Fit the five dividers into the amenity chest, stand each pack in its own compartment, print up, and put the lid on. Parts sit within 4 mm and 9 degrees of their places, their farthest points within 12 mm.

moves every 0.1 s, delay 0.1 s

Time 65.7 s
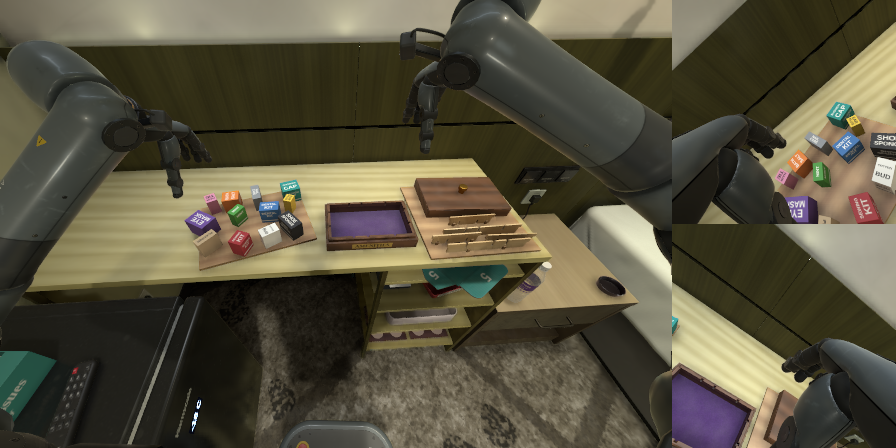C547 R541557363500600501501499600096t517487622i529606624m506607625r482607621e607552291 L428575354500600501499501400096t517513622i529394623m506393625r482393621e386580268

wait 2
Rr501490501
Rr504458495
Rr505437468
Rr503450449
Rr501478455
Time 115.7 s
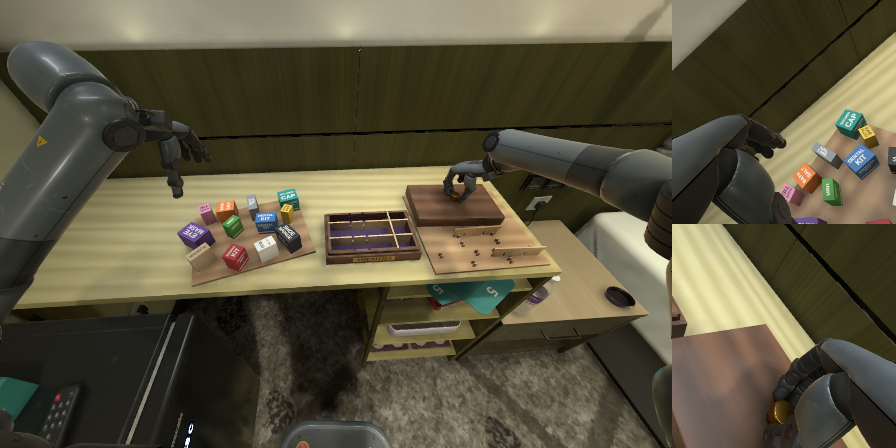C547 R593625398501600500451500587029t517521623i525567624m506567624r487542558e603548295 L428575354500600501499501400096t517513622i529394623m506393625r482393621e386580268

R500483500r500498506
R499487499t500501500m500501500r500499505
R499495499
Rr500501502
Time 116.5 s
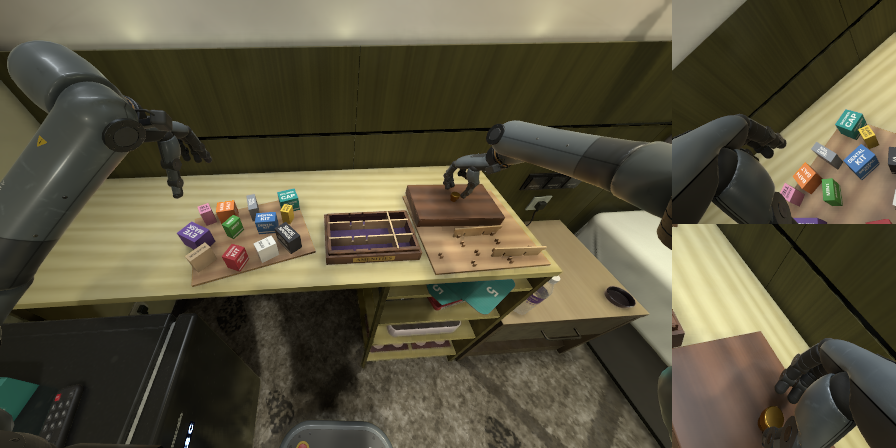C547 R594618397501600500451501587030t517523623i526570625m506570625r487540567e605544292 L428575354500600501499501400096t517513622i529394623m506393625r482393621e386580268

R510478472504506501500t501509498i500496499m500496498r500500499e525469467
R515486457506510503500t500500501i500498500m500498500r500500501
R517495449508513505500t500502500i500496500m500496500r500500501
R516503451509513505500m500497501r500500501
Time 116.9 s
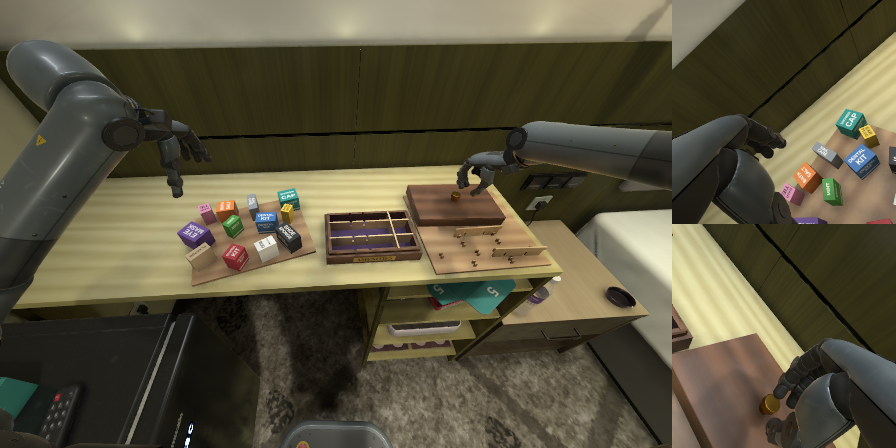C547 R599611385499600507460493592021t517528623i525566624m506566624r487540567e618532274 L428575354500600501499501400096t517513622i529394623m506393625r482393621e386579268

R509511464507510504500i500499500m500499500
R502515480504507503500t501514496i500494498m500495498r500500498
R499517488503505502500t500500501i500499500m500498500r500500499
R501518489503505501500t500501500i500499500m500499500
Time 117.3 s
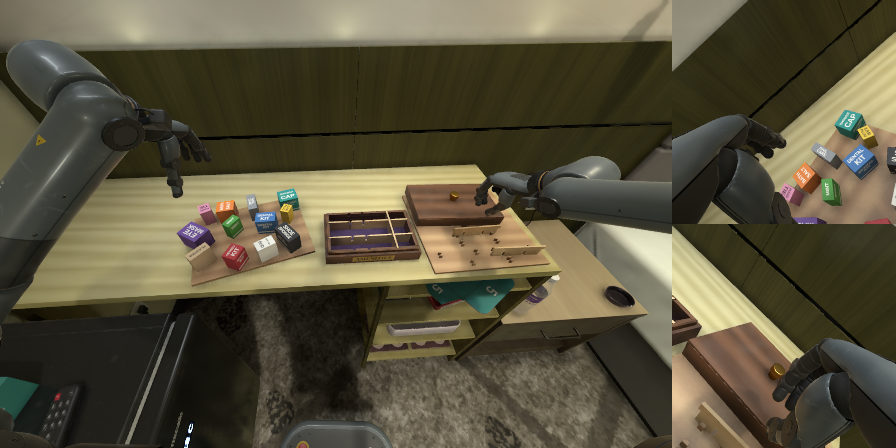C547 R602615372495598517474482595008t517535622i525560623m506561623r487540566e623532262 L428574354500600501499501400096t517513622i529394623m506393625r482393621e386579268

R502519490504505501500t501509497i500495499m500495498r500500498
R502522494503503501500t500501500i500501500m500499500r500500501
R501519498502502501500t500506498i500498499m500497499r500500499
R499510501t499493502i500504501m500504502r500500501
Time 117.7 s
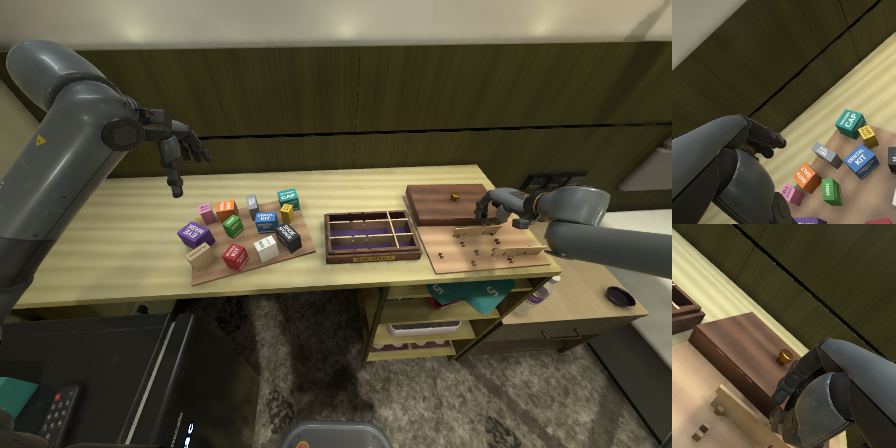C547 R602625369495598522480478596004t518538622i525559623m506558623r487540566e626543258 L428574354500600501499501400096t517513622i529394623m506393625r482393621e385579268

Rt499494502r500500501
hold
hold
hold
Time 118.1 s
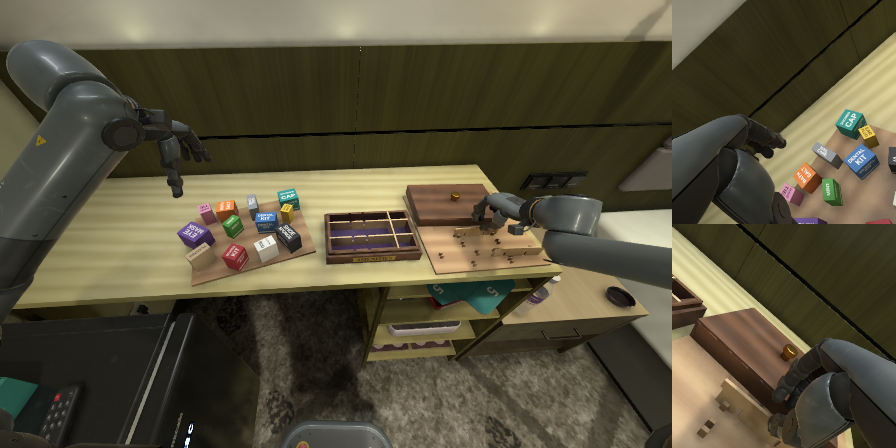C547 R603625369495597522481478596013t516532623i525562624m506562625r487540567e627544257 L428574354500600501499501400096t517513622i529394623m506393625r482393621e386579268

hold
R501500500
hold
hold
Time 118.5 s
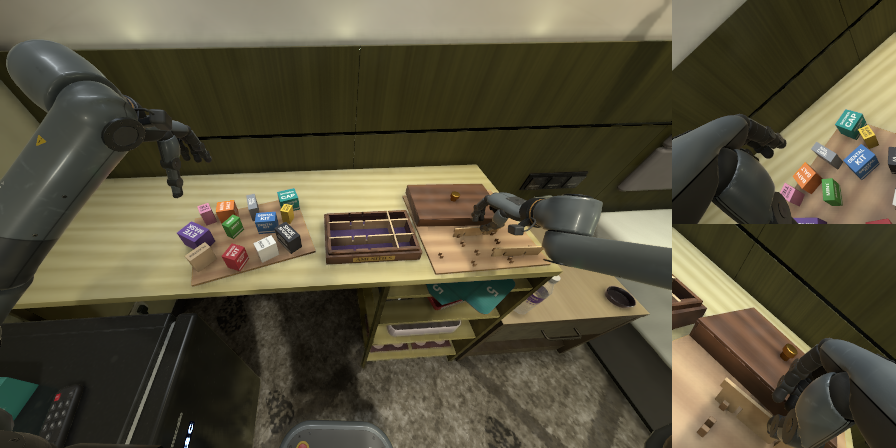C547 R603625369495597522481478596013t516532624i525562624m506562625r487540567e627544257 L428575354500600501499501400096t517513622i529394623m506393625r482393621e386579268

hold
R500504499
R500507499
R500509499
R500509500
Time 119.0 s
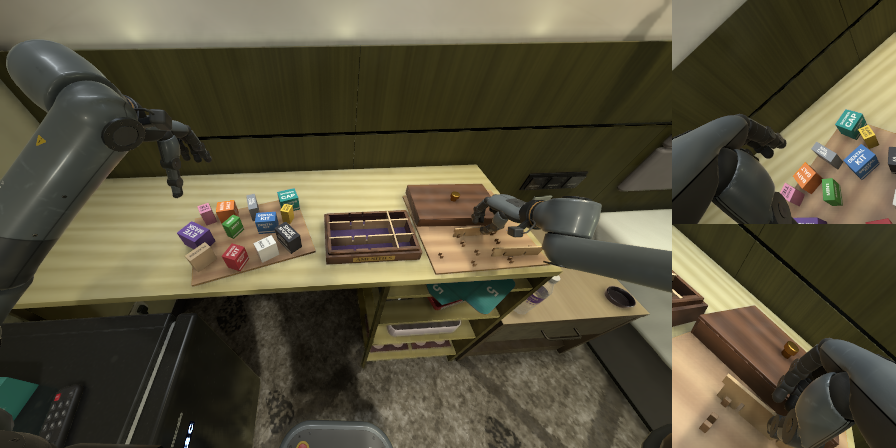C547 R603628368495597522481478596013t516532624i525562624m506562625r487540567e627546257 L428574354500600501499501400096t517513622i529394623m506393625r482393621e386579268

R500508500
R500506500
hold
hold
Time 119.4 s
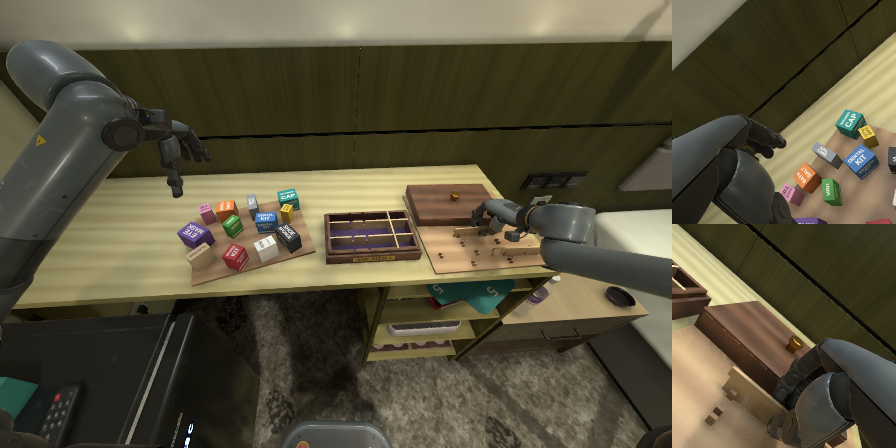C547 R603631368495597522481478596013t516532624i525562624m506562625r487540567e627549257 L428574354500600501499501400096t517513622i529394623m506393625r482393621e386579268

hold
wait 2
R499500500500500499500
hold
hold
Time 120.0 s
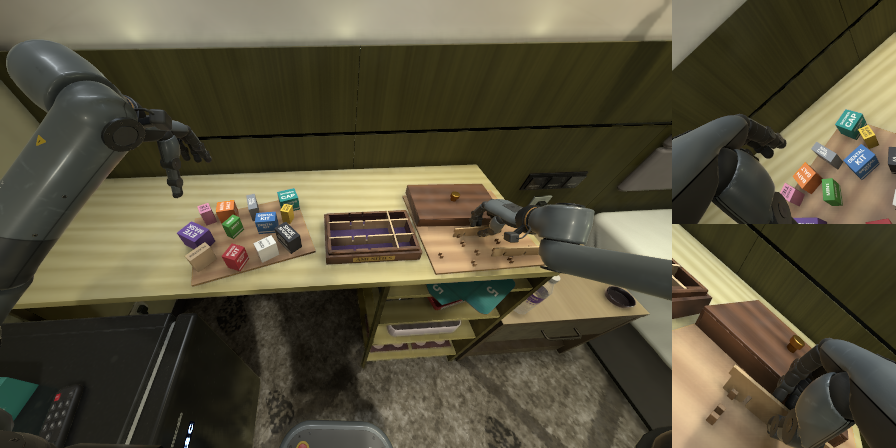C547 R603631368496597522481478596013t516532624i525562624m506562625r487540567e627549257 L428574354500600501499501400096t517513622i529394623m506393625r482393621e386579268

hold
Rt500505500i500497500m500495500
hold
Rt500505500i500496500m500495500
Rt500505500i500496500m500495500
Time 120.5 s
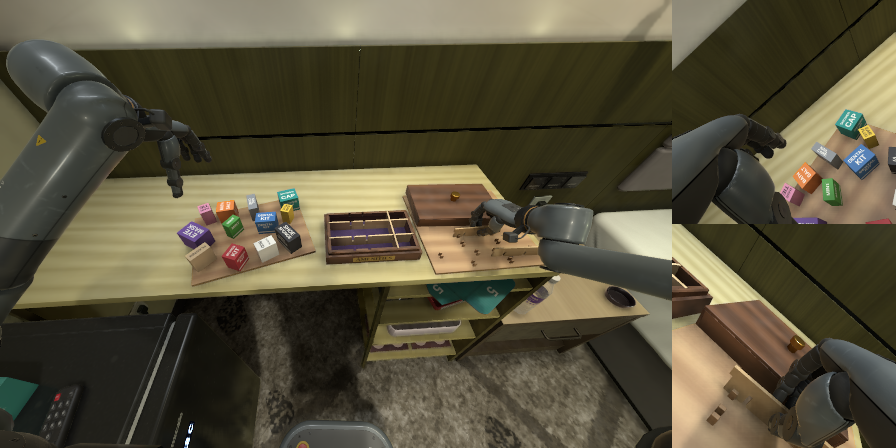C547 R603631368496597522481478596006t516536624i525559624m506557625r487540567e627549257 L428574354500600501499501400096t517513622i529394623m506393625r482393621e386579268

Rt500504500i500496500m500495500
Rt501500500i500496500m500498500
R500500500t501507497i500498499m500497498r500500499
Rt503521492i499492497m500491495r500500497
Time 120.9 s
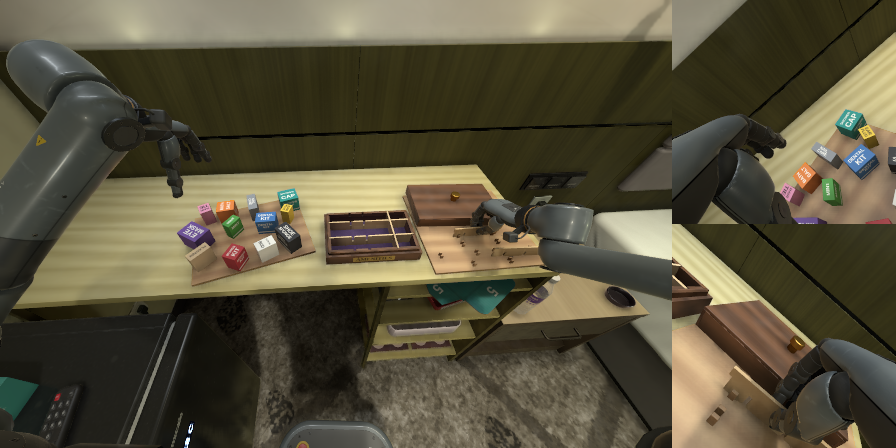C547 R603631368496597522481478596001t517537624i524556625m506554625r487540567e627549257 L428574354500600501499501400096t517513622i529394623m506393625r482393621e386579268

Rt504532485i499487494m500486492
Rt505533483i499485493m500485491r500500497
R500493500i499484493m500484491r500500497
R500481500r500500497
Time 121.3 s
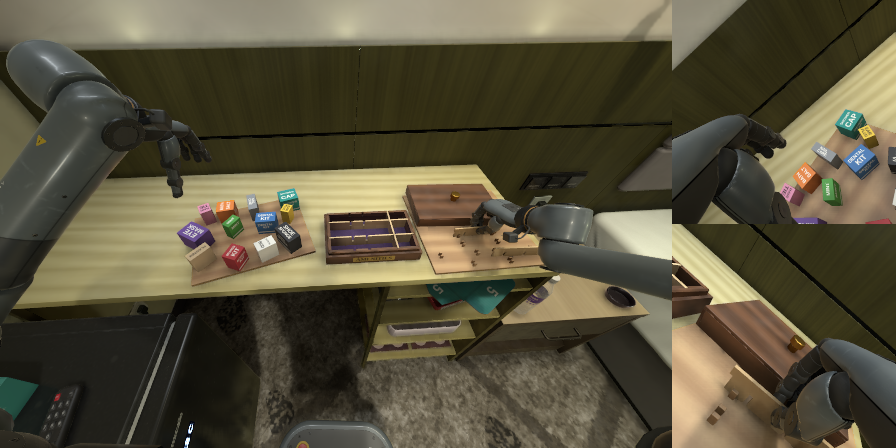C547 R603631368496598522481478596000t516541623i524556624m506554624r487540563e627548257 L428574354500600501499501400096t517513622i529394623m506393625r482393621e386579268

R498468501t505531484r500500497
R494457501500502500500r500500497
R482458499499507500500
R466469498498515501500r500501498
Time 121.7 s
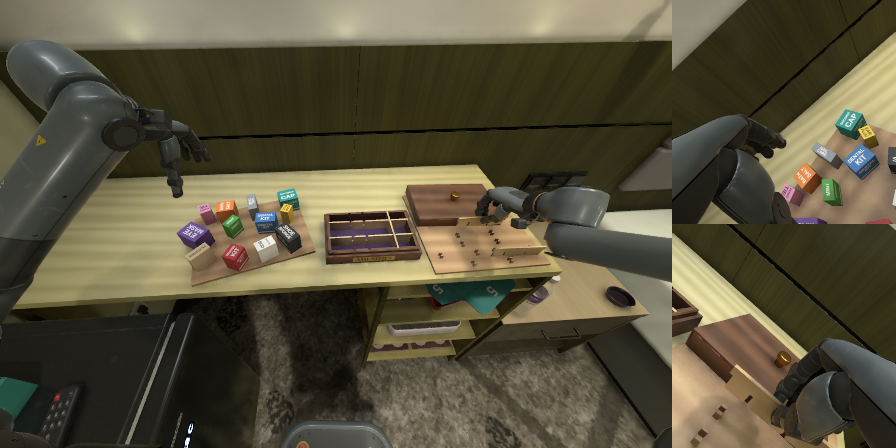C547 R601616369496597522483477596000t516541623i524556624m506554624r487540559e626538255 L428575354500600501499501400096t517513622i529394623m506393625r482393621e386579268

R454481499498522501500
R448490500498526501500e494504525
R446496500499527501500r500501499e490506536
R446498500499527501500e483508546
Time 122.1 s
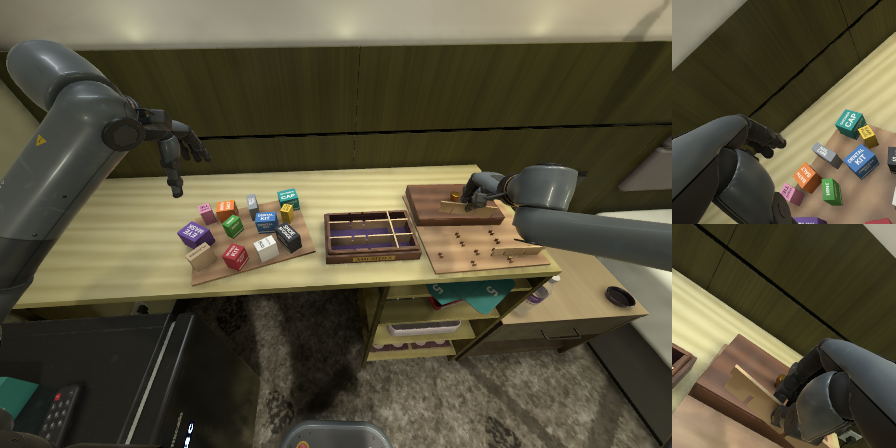C547 R581608368501598520516480597000t516541623i524556624m506554624r487541558e624539264 L428574354500600501499501400096t517513622i529394623m506393625r482393621e385579268

R446499500499527502500
R447500499499527502500
R447500499499527502500
R446500500499527502500
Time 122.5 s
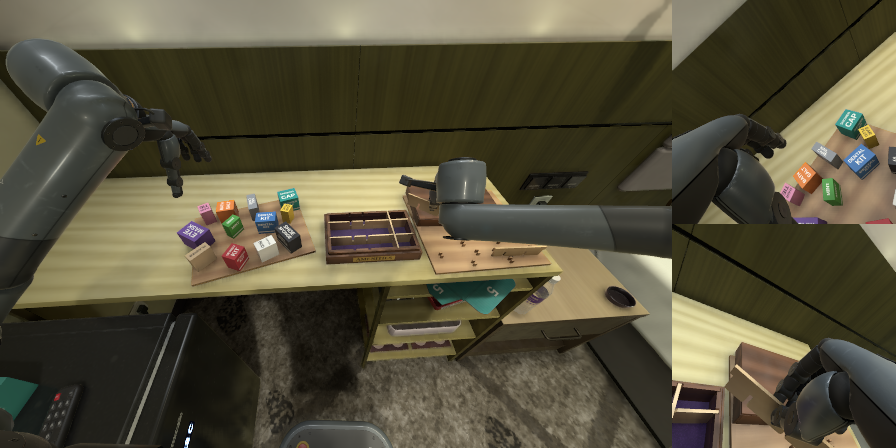C547 R555608367505598517557483580000t516541623i524556624m506554624r487542557e611544286 L428574354500600501499501400096t517513622i529394623m506393625r482393621e386579268

R446500500499526502500e446510549
R446500499499526501500
R446500499500527501500e438511537
R446502498500527502500e434503529
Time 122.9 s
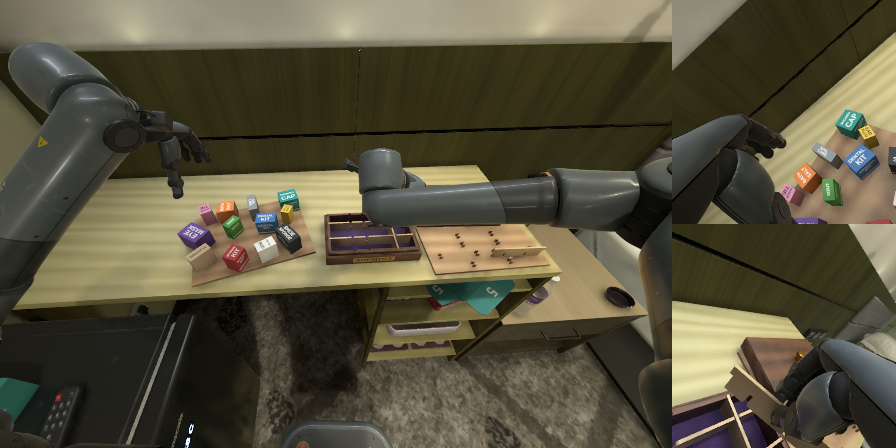C547 R535609367508599513582486556000t516541623i524556624m506554624r487542557e586550305 L428575354500600501499501400096t517513622i529394623m506393625r482393621e386580268

R449506498500524502500e434491521 Le499499500
R455514498501519501500e437489513
R468520499501512501500e452491506
R485521500e475497502
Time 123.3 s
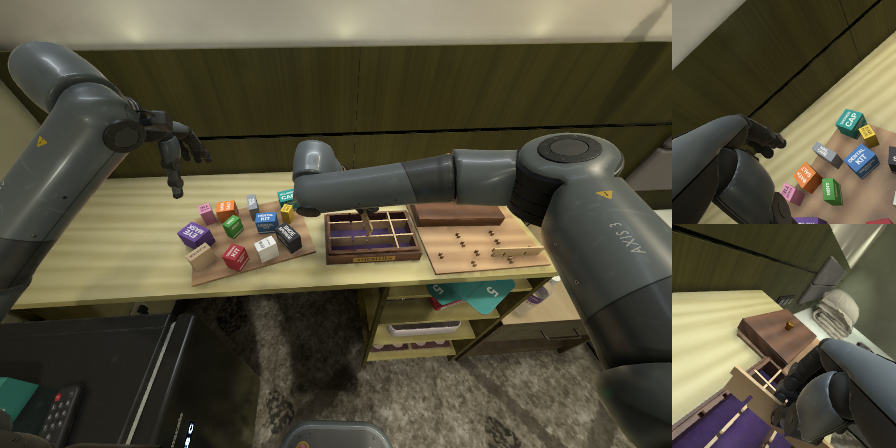C547 R515613366510599511596487526000t516541623i524556624m506554624r487542557e561546311 L428575354500600501499501400096t517513622i529394623m506393625r482393621e386579268

R498517500e491502501
R502509499e500502500
R501502500
R500500500500500500500
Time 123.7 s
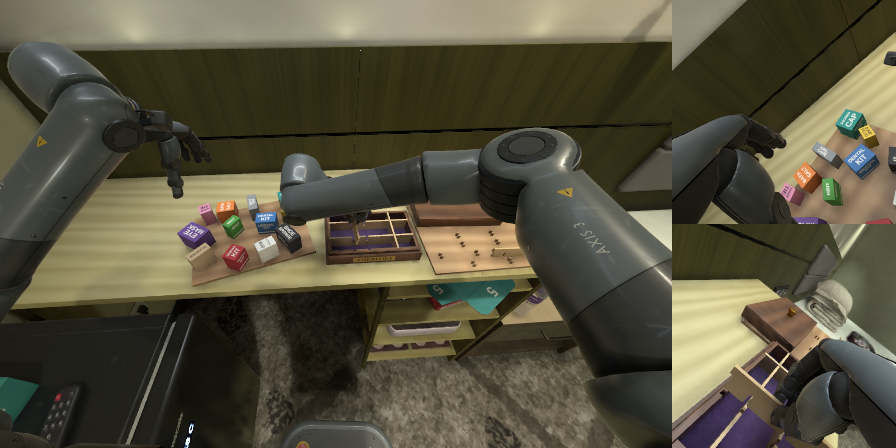C547 R513618366509599511596488524000t516541623i524556624m506554624r487542557e558547311 L428575354500600501499501400096t517513622i529394623m506393625r482393621e385579268

hold
R499500499501500498500
R498501497502500496500
R498503497502500495500
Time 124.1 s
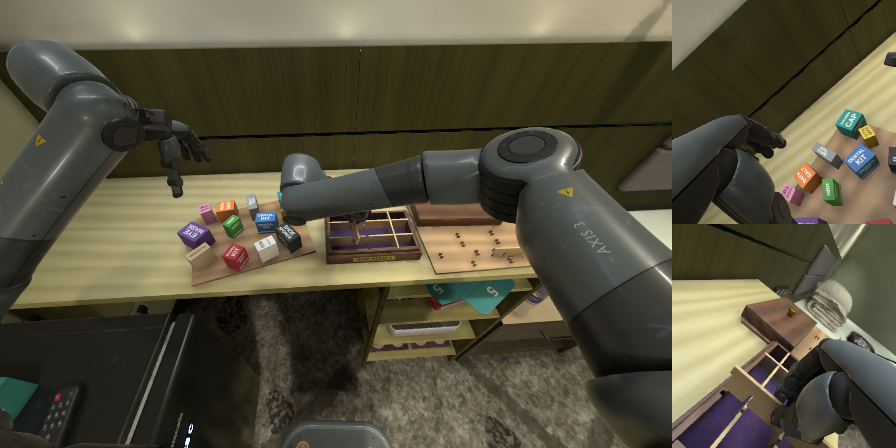C547 R512618366511599512596486524000t516541623i524556624m506554624r487542557e557547311 L428575354500600501499501400096t517513622i529394623m506393625r482393621e385579268

R499505498
R500507500
R500508500
R500507499
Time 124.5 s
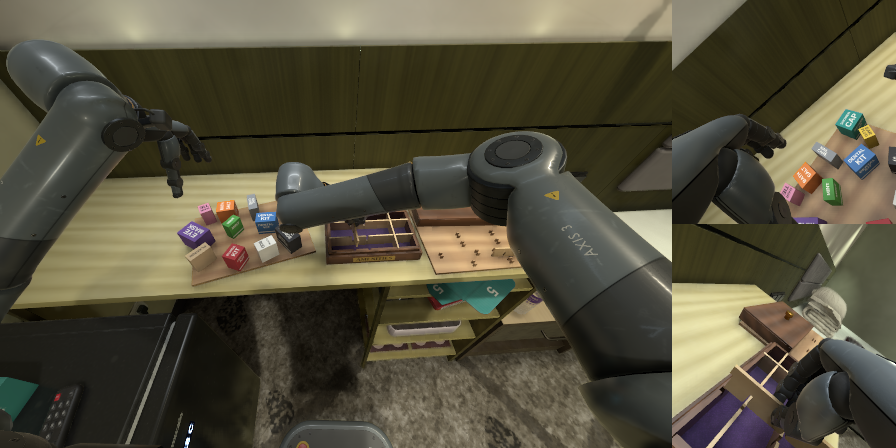C547 R512621365515598513596482524000t516541623i524556624m506554624r487542557e555549311 L428575354500600501499501400096t517513622i529394623m506393625r482393621e385579268

R500504497
R500503497499500500500
R500503500496500499500
R500504502494500499500
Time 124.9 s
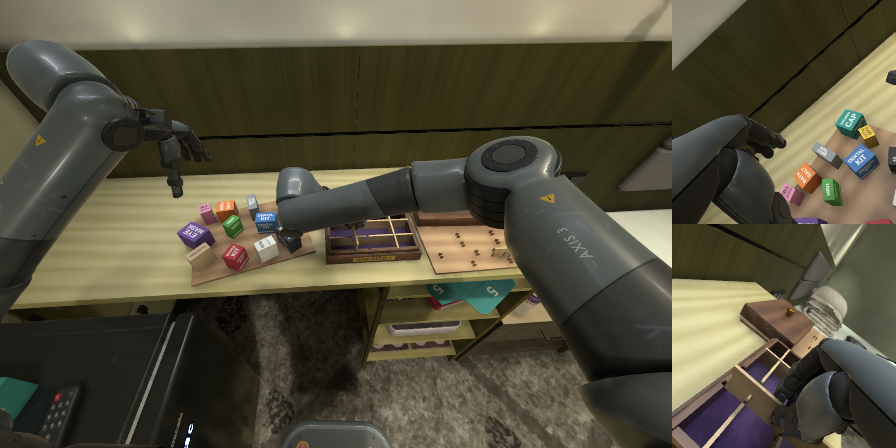C547 R512623365515598511595482524000t517541623i524556624m506554624r487542557e555550311 L428575354500600501499501400096t517513622i529394623m506393625r482393621e385579268

R500506502494500499500
R500507501496500500500
R500507500t504530485i499483492m500483490r500501499
R500505500500503500500
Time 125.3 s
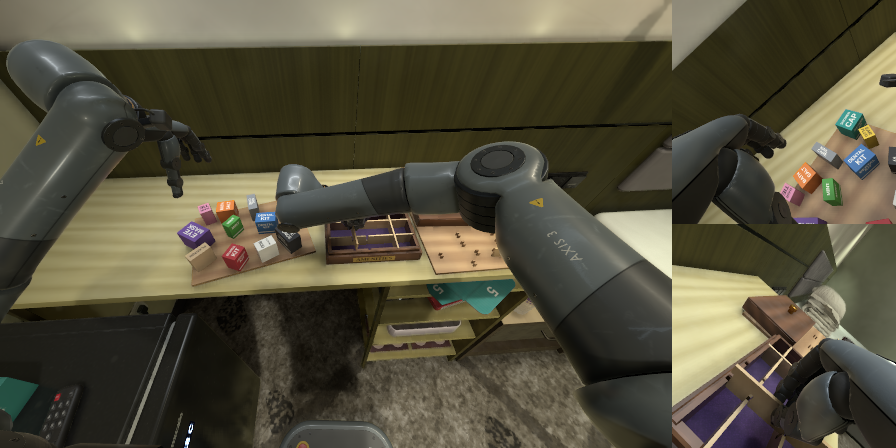C547 R512625365516599505595483525000t517541623i524556624m506554624r487542557e553552311 L428575354500600501499501400096t517513622i529394623m506393625r482393621e385579268

R500503500500508500500e489502500
R500502500499509500500
hold
hold
